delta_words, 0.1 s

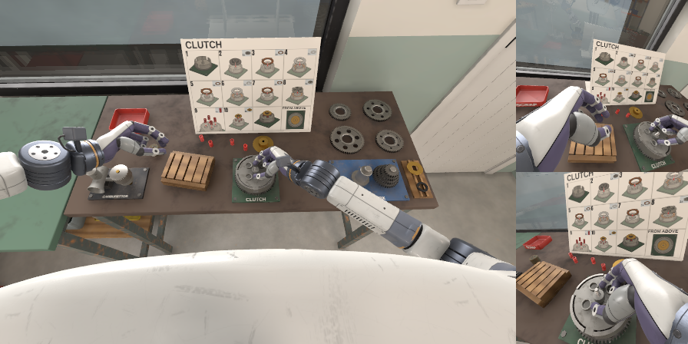R -4 622 345, -70 71 -2, -1 2 100, 18, tips 15 24 124, 15 69 125, 6 45 71, -10 42 63, -22 39 57. L -244 491 337, 76 64 8, 11 0 -99, 12, tips 15 -34 124, 23 -61 126, 6 -60 125, -10 -40 66, -22 -39 60. Base. Head -1 62. Camera 692, 0 88 47, 100 0 0

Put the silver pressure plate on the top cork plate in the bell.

R right 0 close 1t500501501i500500500m500500502r500499501l500500502 L right 0t500500500i500500500m500500500r500500500l500500500
